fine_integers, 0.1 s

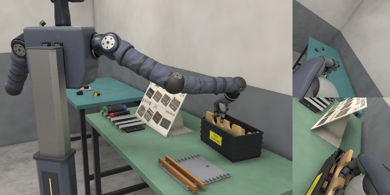R 249 -717 158, -2 -1 -100, 82 56 -2, 10, tips 15 30 124, 15 64 126, 7 45 63, -10 43 56, -22 41 51. L 549 286 510, 68 -69 -24, -72 -70 -1, 96, tips 15 12 123, 21 -106 124, 4 -106 125, -13 -107 122, -28 -104 102. Base. Camera -1147 -691 637, 94 24 -26, 24 -97 -1
24852,-71689,15847,-14585,-27664,304,951,1529,2997,12395,1524,6406,12555,679,4490,6286,-1018,4265,5627,-2171,4146,5125,54858,28562,51008,19881,-8456,15573,9600,1502,1198,12309,2112,-10565,12424,398,-10619,12530,-1256,-10691,12154,-2814,-10439,10221,0,0,0

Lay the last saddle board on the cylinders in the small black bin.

24960,-71699,13429,-14599,-27659,307,0,1629,4483,11998,1749,4906,12110,677,4504,6298,-1054,4219,5578,-2129,4144,5124,54868,28549,51001,19879,-8460,15578,9600,1501,1195,12310,2112,-10563,12425,398,-10616,12531,-1257,-10691,12154,-2814,-10437,10222,2,0,2
